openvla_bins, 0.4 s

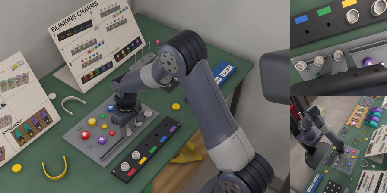R -63 121 1334, 1 71 70, -62 56 -56, 36. Base. Camera 1874, 0 -70 -71

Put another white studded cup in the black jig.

128 130 130 128 129 128 82 128 128 128
